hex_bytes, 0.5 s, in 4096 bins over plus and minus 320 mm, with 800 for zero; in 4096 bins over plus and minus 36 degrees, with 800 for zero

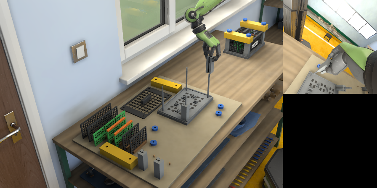R 290 772 1454, 0 100 -1, 77 -1 -64, 22, tips 15 29 124, 23 66 126, 6 66 125, -10 43 56. Base. Camera 1037, -3 55 83, 100 6 0

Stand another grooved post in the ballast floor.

81D7EA8007F680C771ED08027D6812809813807802813807800800800800800800
